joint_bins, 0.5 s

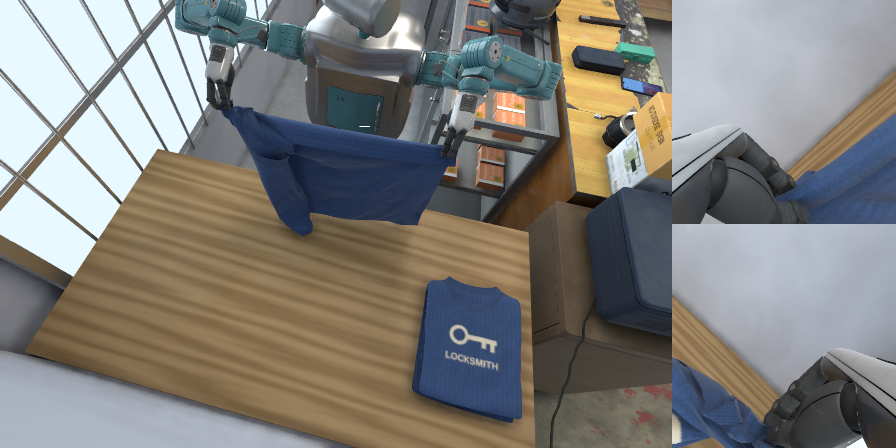R joints 142 64 -87 116 83 -85 52, 500 -280 402, 25 0 -97, 97 1 25, 0, tips 12 40 125, 22 48 125, 1 51 124. L joints 145 65 -91 117 83 -85 52, 495 290 402, 25 1 -97, -97 -1 -25, 2, tips 17 -33 125, 21 -50 126, 7 -50 125. Torso joints 228. Base. Camera 1117 143 1045, -48 -9 -87, -25 97 4

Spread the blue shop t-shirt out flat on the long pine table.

130 126 128 130 126 117 147 0 128 128 128 128 128 128 128 128 128 129 129 129 130 129 126 129 0 128 128 128 128 128 128 128 128 128 128 128 128 128
